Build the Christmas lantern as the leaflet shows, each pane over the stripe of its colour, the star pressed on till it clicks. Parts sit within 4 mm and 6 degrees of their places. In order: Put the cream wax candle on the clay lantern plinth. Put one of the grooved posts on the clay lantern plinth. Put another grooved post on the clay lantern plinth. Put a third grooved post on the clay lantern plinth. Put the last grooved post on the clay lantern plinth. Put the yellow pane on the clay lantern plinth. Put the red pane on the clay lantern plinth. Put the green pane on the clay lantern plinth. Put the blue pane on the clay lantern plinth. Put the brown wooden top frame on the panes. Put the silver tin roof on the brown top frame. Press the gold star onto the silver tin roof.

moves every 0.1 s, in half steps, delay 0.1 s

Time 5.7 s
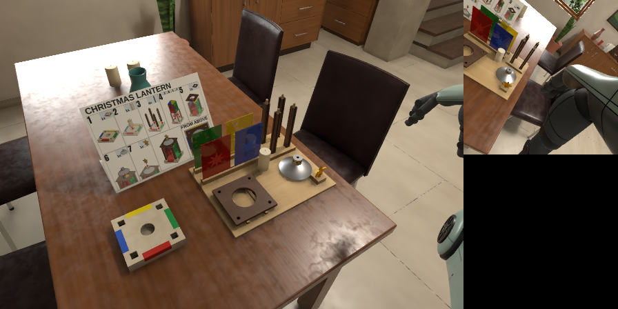C544 R626619391500600500452500587115t519487648i527625649m505626650r484626645e605617314

hold
Rm500498500
Ri497500500m500477498r500488501
Ri495500500m501448482r500451492
Ri494500499m502437455r502431465
Ri495500499m502456451r503443438
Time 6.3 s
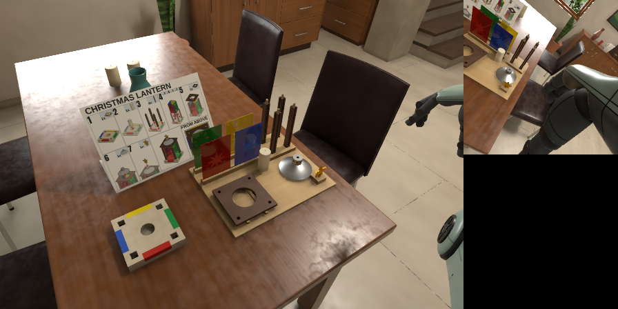C544 R626619390500600500452500587104t519487648i524625649m505596645r484604646e605617314

Rm502483467r504475447
Rm501496487
Rm500499493r500500492
Ri500501500m500500494
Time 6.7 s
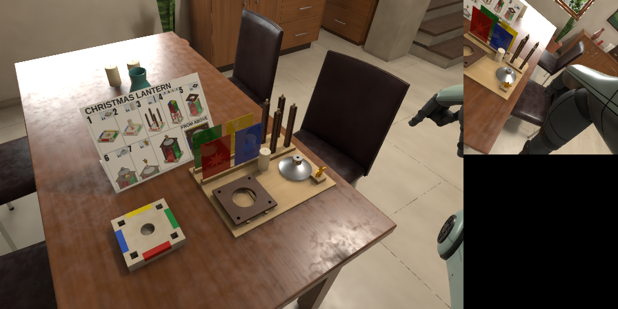C544 R626619390500600500452500588080t520487647i520620650m508553595r487548582e605617314

R491502504500506500500t500503501i500498500m500500496
R477506512500518500500t500507501i500494500
R453516523500532500500t500510501i500492500
R430522535500548500500t500510500i500491499
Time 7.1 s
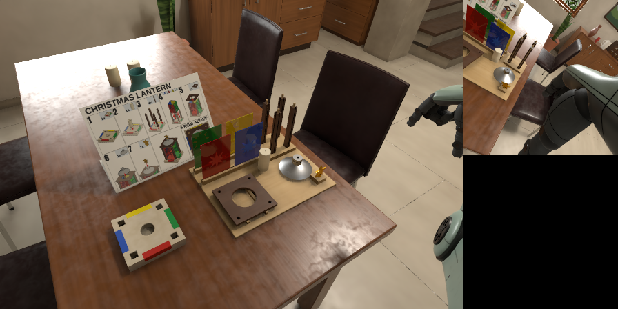C544 R625620391500600500455500589077t520489648i520618650m508553590r487548580e603619314

R411530545500558500500t500510500i500491500
R401532552499560498500t500510500i500490500
R395534555499558498500t500511500i500490500
R394534555502554499500t500511500i500490500
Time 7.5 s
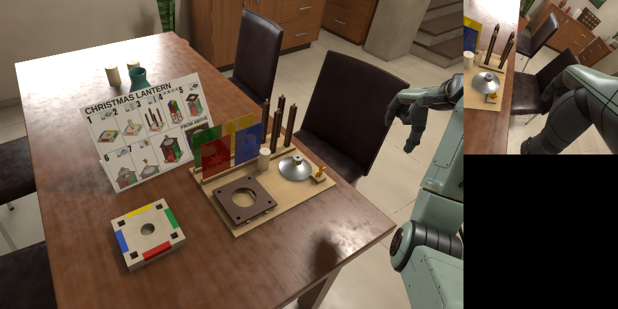C544 R609625399499600500491500600058t520502649i520606650m508553590r487548580e586630317

R391536555502548499500t500511500i500495500
R391536555499542498500t500499500i500499500
R392536556499536498500t500509499i501488499m500500498r500501498
R392534556501528497500t499500500i500498500m500499500r500501500
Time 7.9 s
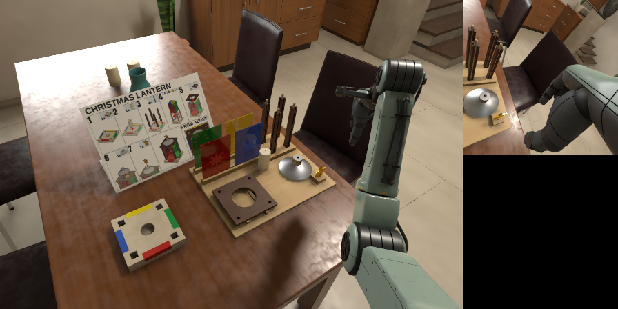C544 R583634413499600499534501594040t520515649i520595650m508553590r487548580e565634321

R392534556501522497500t500503500m500500501r500500501
R392536556502516499500m500500501
R393536554502508499500t500501500
R393538554502504499500
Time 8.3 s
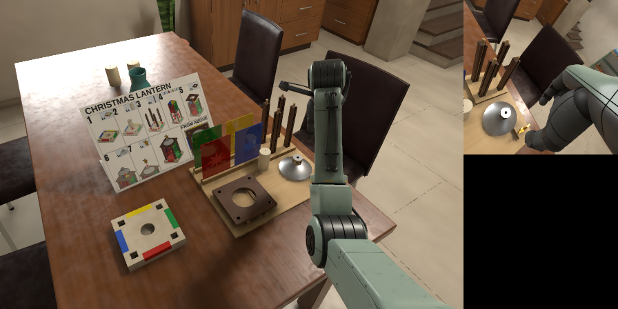C544 R559642425500600499550501586036t520518649i520593650m508552590r487548580e549631325

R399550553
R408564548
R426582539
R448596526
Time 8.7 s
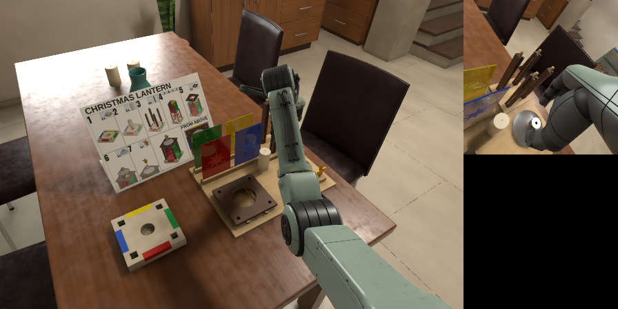C544 R537653436500600499552500585035t519518649i520593650m508552590r487548580e537624328

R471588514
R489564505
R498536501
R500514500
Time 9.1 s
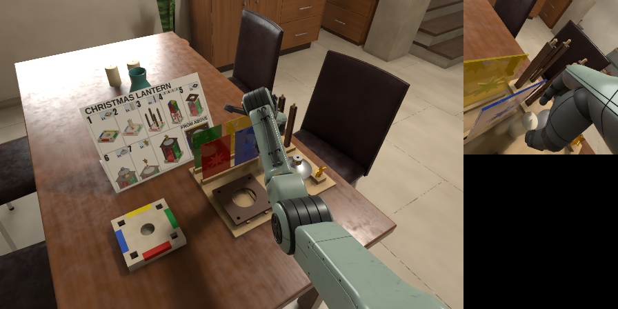C544 R529671440500600500552500586035t519518649i520593650m508552590r487548580e533624328

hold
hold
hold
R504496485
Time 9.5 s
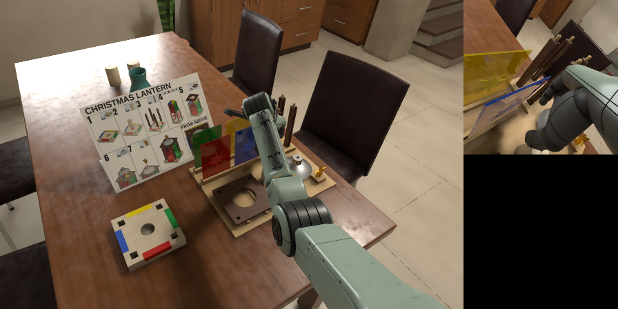C544 R529672440500600500552500586035t519518649i520593650m508552590r487548580e533625327

R506490468
R509490455
R509490451
R507504465
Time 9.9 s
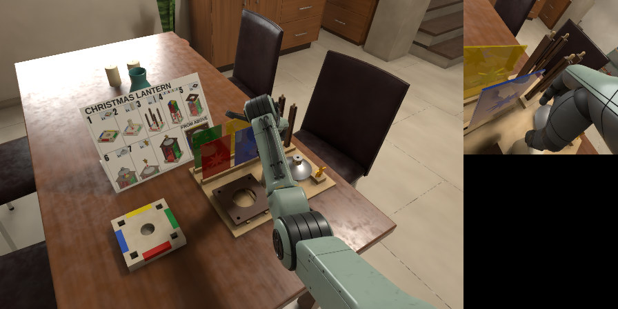C544 R530671434500600501552499586035t519518649i520593650m508552590r487548580e534632323

R504516482
R502516495
hold
hold
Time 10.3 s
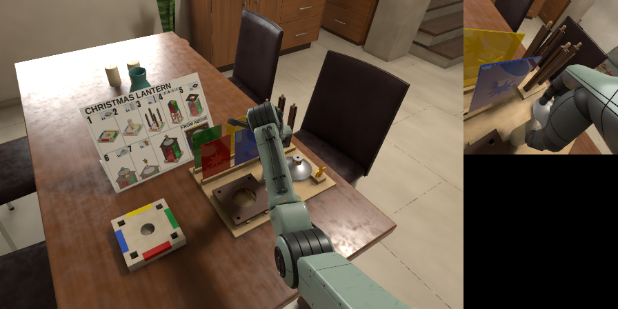C544 R532673429500600501552500586035t519518649i520593650m508552590r487548580e535637318

hold
hold
R503508483
R504520469
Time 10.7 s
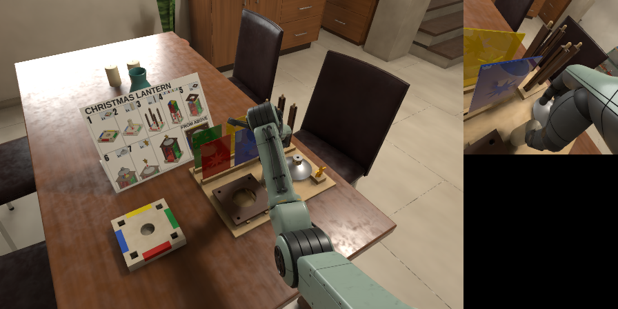C544 R531673429500600500552500586035t519518649i520593650m508552590r487548580e535637319

R503540474
R501552488t500502500i500498500
R499550498t500505500i500495500
R501536502t500505500
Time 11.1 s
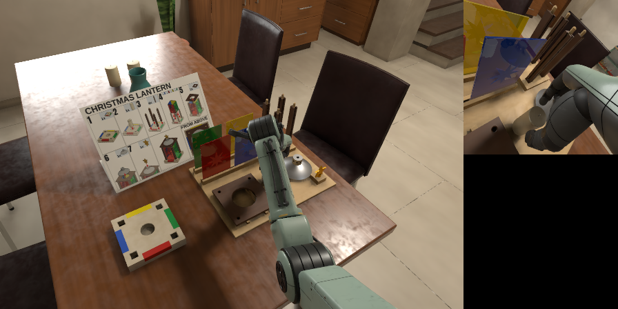C544 R532680424500600500552500586035t519519649i520593650m508552590r487548580e536643313

R500518500t500505500i500495500
Rt500504500i500495500
R499500498t500504500i500495500
Rt500504500i500495500
